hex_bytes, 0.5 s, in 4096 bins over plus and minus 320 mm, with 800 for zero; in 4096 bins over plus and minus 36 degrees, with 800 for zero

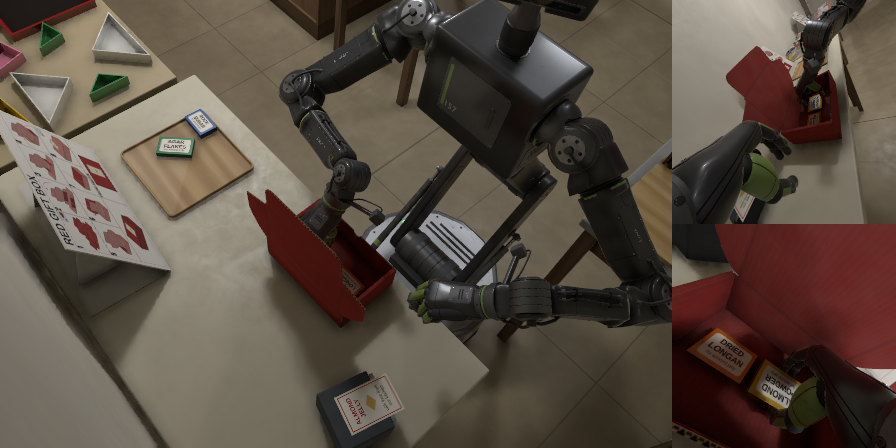R 15 1153 622, 0 100 0, -73 0 -68, 50, tips 15 14 125, 24 79 125, 6 79 125, -10 43 56, -22 42 51. L 237 1019 433, -17 98 5, 94 18 -29, 30, tips 15 -24 124, 23 -69 126, 6 -69 125, -10 -40 66, -22 -39 59. Base. Camera 1171, 4 85 52, 100 -5 0

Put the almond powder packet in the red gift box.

7FF7FD80C8008008004FB7F77548158088718067FE87880D8017F980D7FC7FC806800800800800800800B00800800800800800800800800800800800800800800800800800800
